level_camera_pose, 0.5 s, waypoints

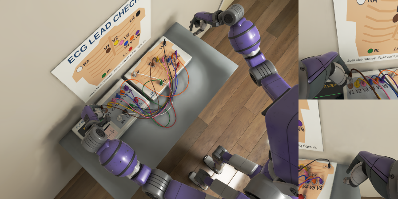R 215 901 633, -32 93 -19, -53 -1 85, 6, tips 15 32 124, 16 62 125, 6 43 74, -10 40 66. L -227 904 231, 29 84 45, 84 0 -54, 1, tips 13 -35 124, 16 -57 126, 6 -45 62, -10 -44 55. Base. Camera 1054, -1 96 29, 100 1 0
R554725408468593481447499585006t500500500i500500500m500500500r500500500 L443726308529584545584500446001t500500500i500500500m500500500r500500500 B500500500

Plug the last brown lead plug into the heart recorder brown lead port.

R554725408468593481447499585005i499499500m500500499 L443728308530584546584500446000t502490497i501509497m500500501
